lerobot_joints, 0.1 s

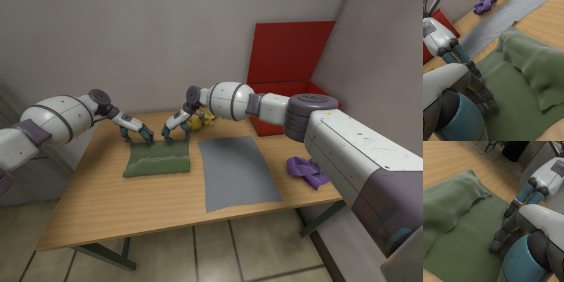R joints 100 22 -91 63 114 -55 -62, 834 24 829, 1 2 -100, 0 100 2, 63, tips 21 16 153, 30 100 154, 6 100 154. L joints 98 32 -84 50 119 -77 -91, 851 219 831, -1 -1 -100, 20 98 -1, 64, tips 21 -16 153, 30 -100 155, 6 -101 154. Torso joints 460. Base. Head -12 45. Camera 206 -17 1420, 69 -15 -71, -21 -98 0
{"right_j1.pos": 100.4, "right_j2.pos": 21.9, "right_j3.pos": -90.8, "right_j4.pos": 62.7, "right_j5.pos": 114.0, "right_j6.pos": -55.2, "right_j7.pos": -62.1, "right_grip.pos": 53, "right_thumb_x.pos": 20.9, "right_thumb_y.pos": 16.2, "right_thumb_z.pos": 152.9, "right_index_x.pos": 29.8, "right_index_y.pos": 99.7, "right_index_z.pos": 154.2, "right_middle_x.pos": 5.7, "right_middle_y.pos": 99.9, "right_middle_z.pos": 154.4, "left_j1.pos": 98.3, "left_j2.pos": 31.7, "left_j3.pos": -83.8, "left_j4.pos": 49.9, "left_j5.pos": 119.4, "left_j6.pos": -77.1, "left_j7.pos": -91.5, "left_grip.pos": 54, "left_thumb_x.pos": 21.1, "left_thumb_y.pos": -15.7, "left_thumb_z.pos": 153.2, "left_index_x.pos": 30.0, "left_index_y.pos": -100.2, "left_index_z.pos": 154.5, "left_middle_x.pos": 5.6, "left_middle_y.pos": -100.5, "left_middle_z.pos": 154.4, "t1.pos": 459.7, "forward.pos": 0.0, "left.pos": 0.0, "turn_left.pos": 0.0, "pan.pos": -12.1, "tilt.pos": 45.0}

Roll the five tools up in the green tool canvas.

{"right_j1.pos": 100.0, "right_j2.pos": 21.7, "right_j3.pos": -90.6, "right_j4.pos": 62.2, "right_j5.pos": 113.7, "right_j6.pos": -55.0, "right_j7.pos": -62.5, "right_grip.pos": 53, "right_thumb_x.pos": 21.0, "right_thumb_y.pos": 15.9, "right_thumb_z.pos": 152.9, "right_index_x.pos": 29.7, "right_index_y.pos": 100.0, "right_index_z.pos": 154.2, "right_middle_x.pos": 5.8, "right_middle_y.pos": 100.1, "right_middle_z.pos": 154.4, "left_j1.pos": 97.9, "left_j2.pos": 31.6, "left_j3.pos": -83.7, "left_j4.pos": 49.6, "left_j5.pos": 119.2, "left_j6.pos": -76.8, "left_j7.pos": -91.8, "left_grip.pos": 54, "left_thumb_x.pos": 21.3, "left_thumb_y.pos": -15.4, "left_thumb_z.pos": 153.2, "left_index_x.pos": 30.0, "left_index_y.pos": -100.5, "left_index_z.pos": 154.6, "left_middle_x.pos": 5.7, "left_middle_y.pos": -100.7, "left_middle_z.pos": 154.4, "t1.pos": 459.7, "forward.pos": 0.0, "left.pos": 0.0, "turn_left.pos": 0.0, "pan.pos": -12.2, "tilt.pos": 45.0}
